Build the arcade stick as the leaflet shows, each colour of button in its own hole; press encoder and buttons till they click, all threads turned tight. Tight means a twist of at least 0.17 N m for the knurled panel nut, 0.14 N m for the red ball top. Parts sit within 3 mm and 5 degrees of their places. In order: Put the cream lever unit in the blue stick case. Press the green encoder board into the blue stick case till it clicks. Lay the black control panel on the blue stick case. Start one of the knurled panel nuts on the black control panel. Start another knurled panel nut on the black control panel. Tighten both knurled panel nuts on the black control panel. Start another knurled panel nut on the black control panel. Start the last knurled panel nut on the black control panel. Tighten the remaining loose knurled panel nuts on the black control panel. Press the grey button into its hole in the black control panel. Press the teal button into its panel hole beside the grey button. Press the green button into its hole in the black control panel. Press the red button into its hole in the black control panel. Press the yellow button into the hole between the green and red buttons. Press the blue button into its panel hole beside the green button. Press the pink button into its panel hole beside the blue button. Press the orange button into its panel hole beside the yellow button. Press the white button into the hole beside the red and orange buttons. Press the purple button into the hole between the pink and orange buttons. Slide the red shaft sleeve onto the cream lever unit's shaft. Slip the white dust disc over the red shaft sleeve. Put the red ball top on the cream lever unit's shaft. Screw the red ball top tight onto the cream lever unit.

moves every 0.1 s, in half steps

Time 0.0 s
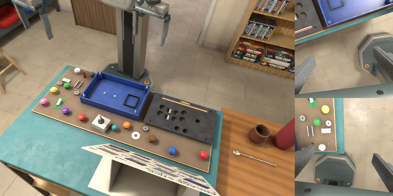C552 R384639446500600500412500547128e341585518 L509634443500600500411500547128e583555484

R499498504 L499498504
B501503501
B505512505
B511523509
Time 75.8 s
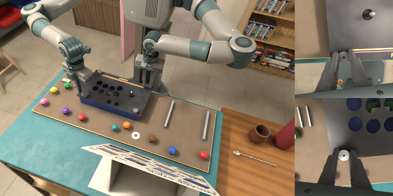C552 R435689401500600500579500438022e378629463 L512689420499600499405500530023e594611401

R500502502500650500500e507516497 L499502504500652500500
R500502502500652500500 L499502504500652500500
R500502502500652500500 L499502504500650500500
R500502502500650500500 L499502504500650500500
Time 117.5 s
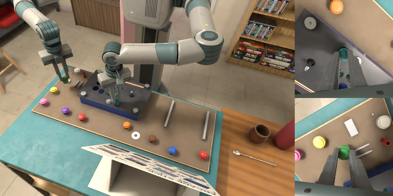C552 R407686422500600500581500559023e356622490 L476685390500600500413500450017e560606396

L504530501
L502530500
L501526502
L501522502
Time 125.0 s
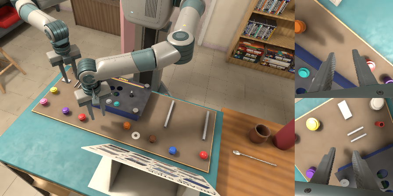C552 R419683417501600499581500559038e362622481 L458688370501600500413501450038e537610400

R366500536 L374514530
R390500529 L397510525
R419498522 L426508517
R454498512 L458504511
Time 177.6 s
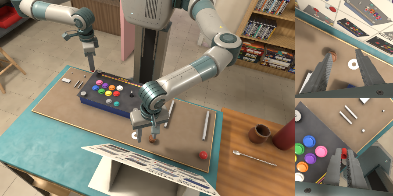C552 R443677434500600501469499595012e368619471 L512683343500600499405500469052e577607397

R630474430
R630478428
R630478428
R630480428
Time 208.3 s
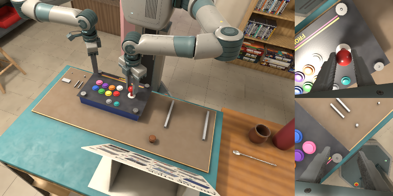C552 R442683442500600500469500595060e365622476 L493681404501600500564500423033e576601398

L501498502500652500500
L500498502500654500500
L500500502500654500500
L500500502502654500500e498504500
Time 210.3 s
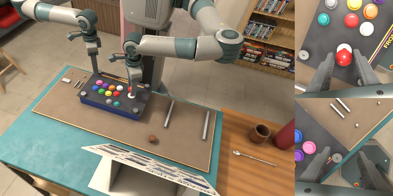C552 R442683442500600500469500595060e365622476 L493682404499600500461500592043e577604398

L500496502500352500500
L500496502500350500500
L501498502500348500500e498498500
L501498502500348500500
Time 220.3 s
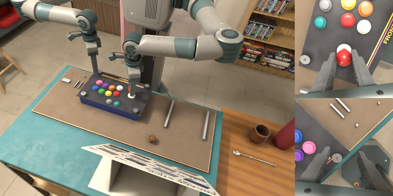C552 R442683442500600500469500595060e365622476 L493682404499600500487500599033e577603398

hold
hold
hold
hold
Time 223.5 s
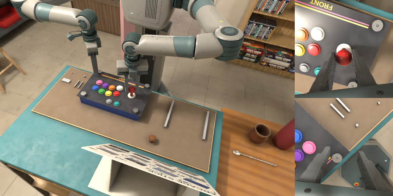C552 R442683442500600500469500595060e365622476 L493682404500600501598500517035e577601398

L501500502500604500500e496506499
L501500502500636500500
L501500502500648500500
L501500502500652500500e496506499
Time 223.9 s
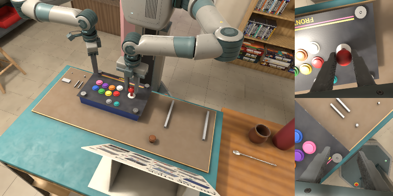C552 R442683442500600500469500595060e365622476 L493682404500600500590500457033e576602398

L501500502500654500490
L501500502500654500500
L501500502500652500500e498502500
L501500502500652500500
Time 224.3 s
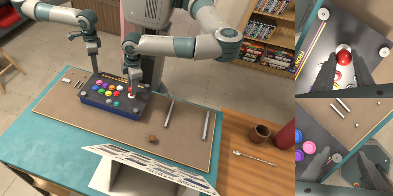C552 R442683442500600500469500595060e365622476 L493682404501600500528500404033e576602397

L501500502500652500500
L501500502500654500500
L501500502500654500500e500502500
L501500502500654500500
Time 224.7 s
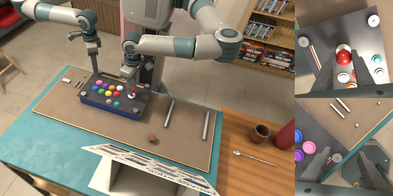C552 R442683442500600500469500595060e365622476 L493682404500600499457500410033e577602397

L501500502500652500500
L501500502500652500500
L501500502502652500500
L501500502502652500500e500504500
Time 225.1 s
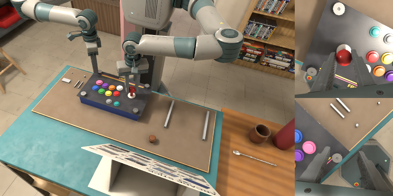C552 R442683442500600500469500595060e365622476 L493682404500600499402500482033e577603398

L501500502500652500500
L501500502500654500500
L501500502500654500500
L501500502500654500500
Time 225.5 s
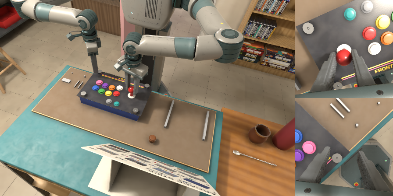C552 R442683442500600500469500595060e365622476 L493682404499600500421500561033e577603398

L501500502500652500500e498504500
L501500502500638500509
L501500502500560500500
L501500502500470500510
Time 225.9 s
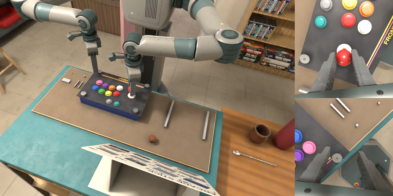C552 R442683442500600500469500595060e365622476 L493682404499600500481500598034e577604398

L501500502500398500508e498500500
L500498502500364500500
L500498502500352500500
L500498502500348500500e498496500
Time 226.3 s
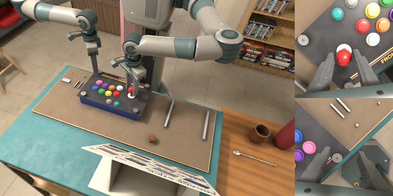C552 R442683442500600500469500595060e365622476 L493682404500600500428500569042e577604397

L502498500500348500500
L502498500500348500500
L501498502500348500500
L501498502500346500500e498498500
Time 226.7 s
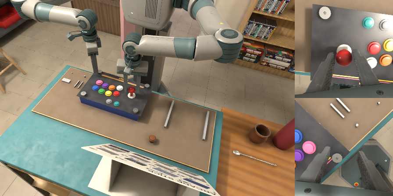C552 R442683442500600500469500595060e365622476 L493682404500600500400500493042e577603397

L501498502500346500500
L501498502500346500500
L500498502500348500500
L500498502500348500500e498498500
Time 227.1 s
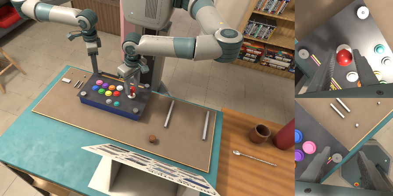C552 R442683442500600500469500595060e365622476 L493682404500600500439500421042e577603397

L501498502500348500500
L502498500498348500500
L501498502498348500500
L501498502498348500500e498498500
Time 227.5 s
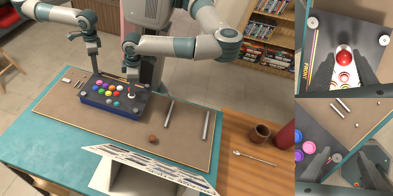C552 R442683442500600500469500595060e365622476 L493682404501600500518500402042e576602397

L501498502500346500500
L500498502500346500500
L500498502500346500500e500496500
L500498502500348500500
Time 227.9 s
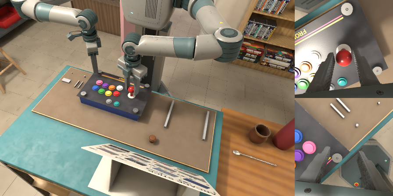C552 R442683442500600500469500595060e365622476 L493682404501600501585500448042e576602397

L501498502500348500500
L501498502500356500500
L501498502500394500500
hold
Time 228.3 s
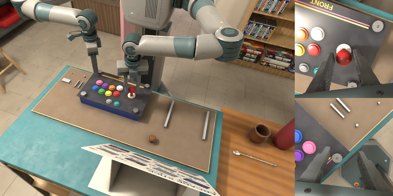C552 R442683442500600500469500595060e365622476 L493682404500600501597500522042e577602398

L501498502500474500500
hold
hold
hold
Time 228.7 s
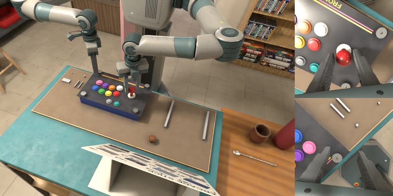C552 R442683442500600500469500595060e365622476 L493682405500600501594500533042e577602398

L502498500498548500492e492496500
L502498500498594500484
L500498502500632500500
L501498502500646500500
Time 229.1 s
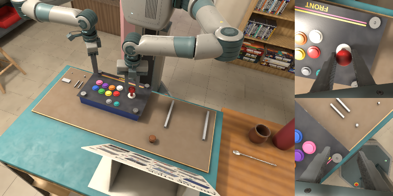C552 R442683442500600500469500595060e365622476 L493682404500600500600500496033e577601398

L501498502500650500500e496504499
L501498502500652500500
L501498502500652500490
L500498502500652500500e496504499
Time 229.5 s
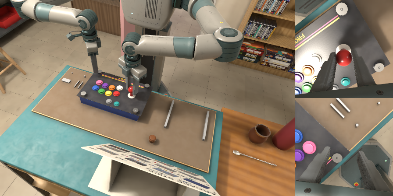C552 R442683442500600500469500595060e365622476 L493682404501600500572499431033e576602397

L500498502500654500500
L500498502502654500500
L501498502502654500500e500502500
L501498502502652500500
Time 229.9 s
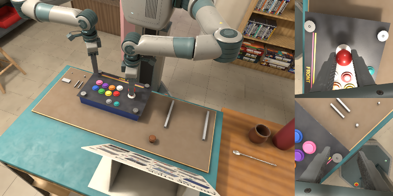C552 R442683442500600500469500595060e365622476 L493682404501600499497499400033e576602397

L501498502502652500500
L501498502500652500500
L501498502500652500500e500504500
L501498502500652500500
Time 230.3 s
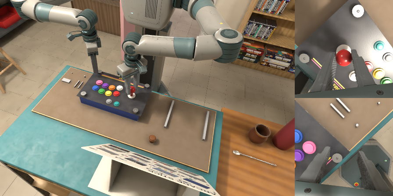C552 R442683442500600500469500595060e365622476 L493682404500600499417500444033e577603397

L501498502500654500500
L501498502500654500500
L501498502500654498500e496504499
L501498502500652498500
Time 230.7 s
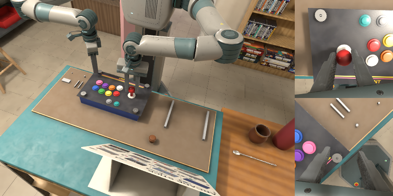C552 R442683442500600500469500595060e365622476 L493682404499600499403500524033e577604398

L501498502500652498500
L501498504500652500500e500498500
L501498502500654500500
L501498502500638500509
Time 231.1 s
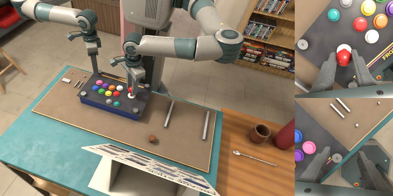C552 R442683442500600500469500595060e365622476 L493682404499600500443500582033e577603398

L501498502500562500500
L501498502500472500510
L501498502500402500508
L500498502500368500500e498496500
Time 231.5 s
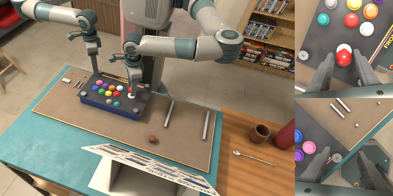C552 R442683442500600500469500595060e365622476 L493682404499600500469500595044e578604398

L500498502500356500500
L500498502500352500500
L501498502500350500500
L502498500500350500500e498498500
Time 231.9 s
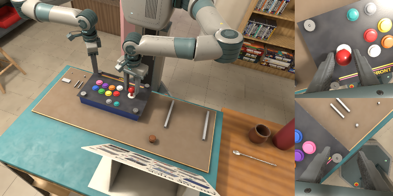C552 R442683442500600500469500595060e365622476 L493682404500600499407500536042e577603398

L501498502500350500500
L501498502500352500500
L501498502500352500500
L501498502500352500500e498500500
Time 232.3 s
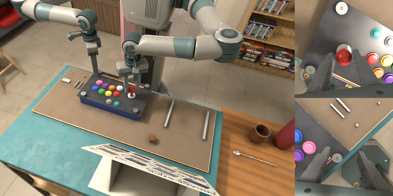C552 R442683442500600500469500595060e365622476 L493682404500600499410500457042e577603397

L502498500500350500500
L502498500500350500500
L500498502500350500500e498498500
L500498502500352500500
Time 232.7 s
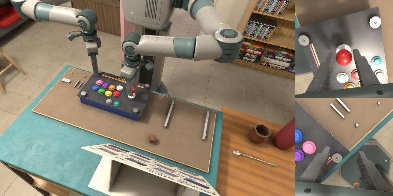C552 R442683442500600500469500595060e365622476 L493682404501600500470500405042e577603397

L501498502500352500500
L501498502498352500500e498498500
L501498502498350500500
L501498502498350500500
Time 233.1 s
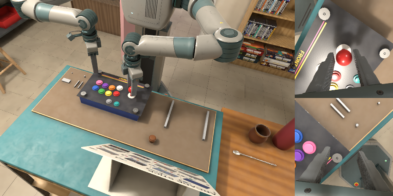C552 R442683442500600500469500595060e365622476 L493682404501600500540500408042e576602397

L500498502500352500500e500496500
L500498502500352500500
L500498500500352500500
L501498502500366500492
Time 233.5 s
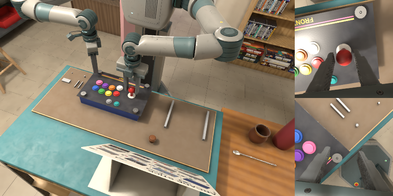C552 R442683442500600500469500595060e365622476 L493682404500600501597500476042e576602398

L501498502500442500500
L501498502500530500490e498500500
L501498502500602500500
L501498502500636500500
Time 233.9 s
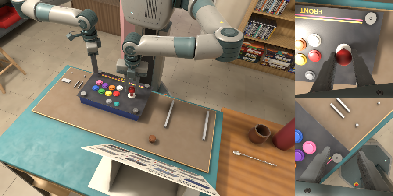C552 R442683442500600500469500595060e365622476 L493682404500600501600500492033e577602398

L501498502500648500500
L501498502500652500491e496504499
L501498502500652500500
L501498502500652500500
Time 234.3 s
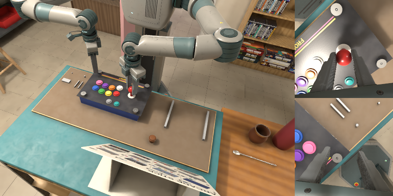C552 R442683442500600500469500595060e365622476 L493682404501600500564500423033e576602397

L501498502500652500500e498502500
L501498502500652500500
L501498502500652500500
L501498502500652500500
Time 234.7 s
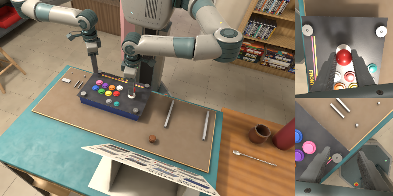C552 R442683442500600500469500595060e365622476 L493682404501600499476500403033e576602397

L501498502502652500500e500502500
L501498502502652500500
L501498502502652500500
L501498502500652500500
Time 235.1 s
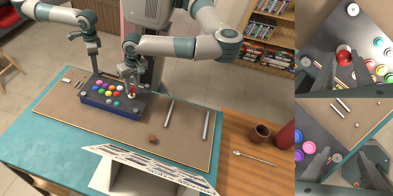C552 R442683442500600500469500595060e365622476 L493682404500600499412500453033e577603397

L501498502500652500500e500502500
L501498502500646500500
L501498502500610500490
L501498502500568500490
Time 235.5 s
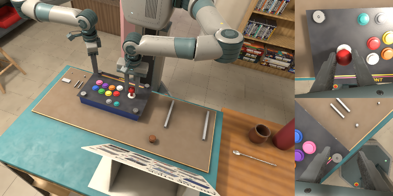C552 R442683442500600500469500595060e365622476 L493682404500600500403500526033e577603398

L501498502500530500490
hold
hold
hold
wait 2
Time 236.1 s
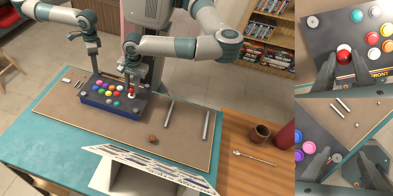C552 R442683442500600500469500595060e365622476 L493682404500600500407500536033e577603398

R493482504500500500520 L500498502500506500511
R482464508 L500494502500506500540
R464432514 L500488502500504500536
R451410517 L501476502
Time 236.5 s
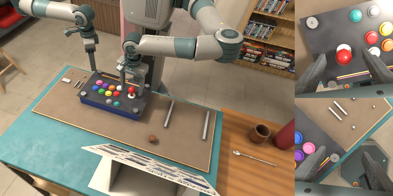C552 R439677443500600500469500595080e363619478 L493681404500600500408500538080e577603397

R451408517 L501456502
R459426515 L504436501
R475454510 L513432497
R488476505 L529440492
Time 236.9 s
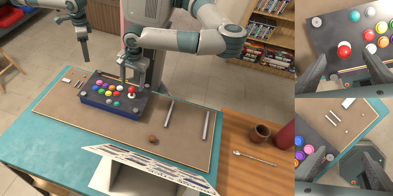C552 R432666446500600500469500595080e358612484 L494673404499600500408500538080e578599398

L562452482
L593462473e593482522
L619472467e614488531
L628478465
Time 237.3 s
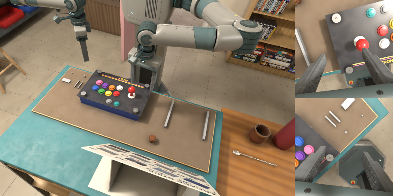C552 R432666445500600500469500595080e358611485 L508667399499600500408499539080e591595401

L612486469
L584490477
L551494485
hold
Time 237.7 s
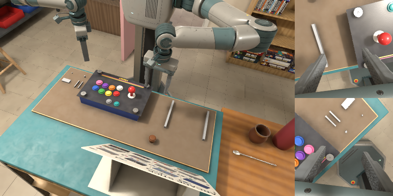C552 R432666445500600500469500595080e358611485 L521666395499600500408499539080e605596406

hold
hold
hold
hold
